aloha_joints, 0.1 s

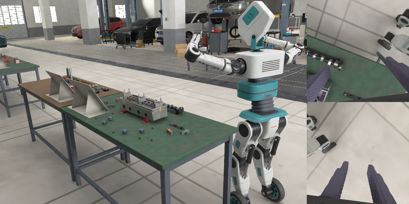R joints 114 74 -88 119 109 -108 3, 347 -335 273, -1 0 -100, 71 -70 -1, 44. L joints 152 68 -118 114 122 -109 0, 331 334 350, 0 0 -100, -71 -71 0, 128. Torso joints 386. Base. Camera -1398 1534 763, 86 -40 -30, -44 -90 -5
[2.646, 1.191, -2.057, 1.986, 2.127, -1.902, 0.008, 1.00, 1.986, 1.297, -1.535, 2.084, 1.899, -1.890, 0.053, 0.34, 0.386, 0.000, 0.000, 0.000]

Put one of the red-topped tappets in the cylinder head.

[2.647, 1.192, -2.057, 1.988, 2.128, -1.902, 0.010, 1.00, 1.986, 1.302, -1.533, 2.089, 1.899, -1.890, 0.053, 0.34, 0.386, 0.010, 0.000, 0.013]
